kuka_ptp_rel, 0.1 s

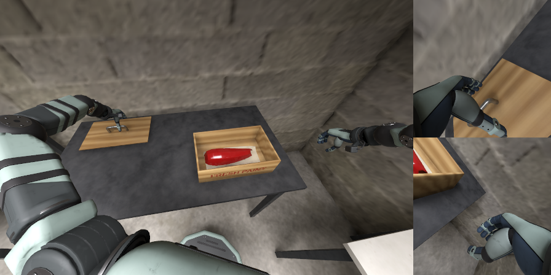R joints 128 53 37 78 33 -23 -78, 595 -378 154, 1 -1 -100, 92 40 0, 30, tips 13 18 104, 18 61 105, 3 60 105, -11 61 102. L joints 129 59 17 64 27 -14 -52, 543 600 101, -1 -1 -100, -92 -39 1, 81, tips 12 11 103, 18 -89 104, 3 -90 105, -11 -90 102. Torso joints 693. Base. Camera 129 20 623, 63 16 -76, 25 -97 0

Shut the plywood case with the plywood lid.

R: PTP_REL {A1 0.06, A2 0.06, A3 -0.01, A4 0.07, A5 0.02, A6 0.03, A7 -0.02}
R: GRIP(30.5)
L: PTP_REL {A1 -4.76, A2 -0.86, A3 0.72, A4 -6.91, A5 -2.71, A6 -4.71, A7 0.41}
